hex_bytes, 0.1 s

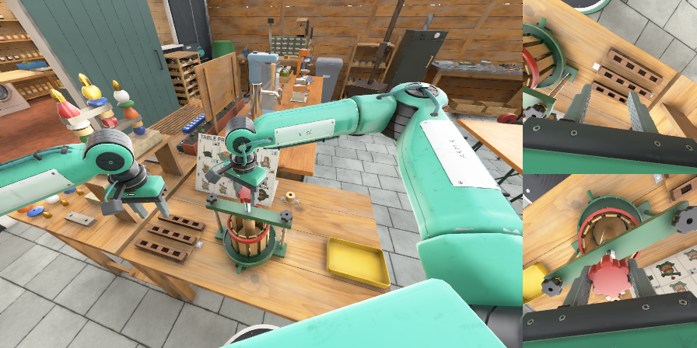R -46 407 348, 0 100 -1, -82 0 57, 50. L -296 404 286, 0 100 1, -100 0 -4, 51. Base. Camera 698, 0 67 74, 100 0 0

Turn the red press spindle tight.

800800800808804903A5080080080080080080088C800800800
